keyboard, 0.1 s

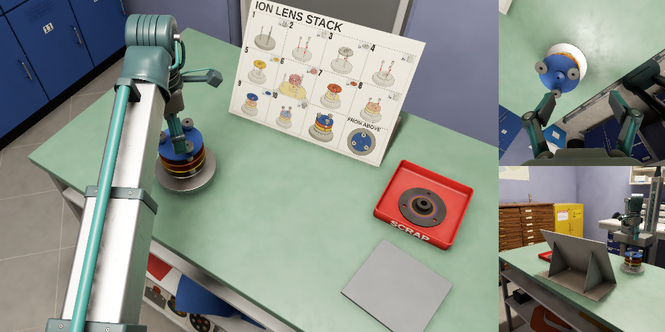R -167 645 599, 0 100 0, 31 0 -95, 88. Camera 845, -2 78 62, 100 3 0

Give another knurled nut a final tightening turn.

> a2 r6 s4 q4 z8
